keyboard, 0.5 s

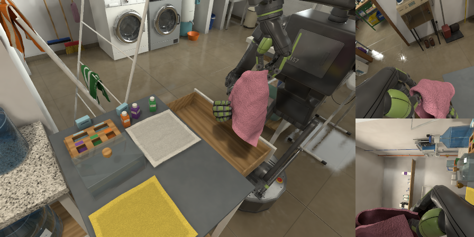R 199 414 499, 1 -68 -73, -100 0 -1, 0, tips 15 38 124, 22 50 126, 5 48 126, -12 46 122, -28 49 109. L 252 282 493, -20 98 2, -80 -17 58, 0, tips 22 -52 118, 21 -68 125, 5 -43 123, -13 -50 121, -28 -52 109. Base. Camera 1495, 4 70 72, 100 -6 0

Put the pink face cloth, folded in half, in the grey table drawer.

-
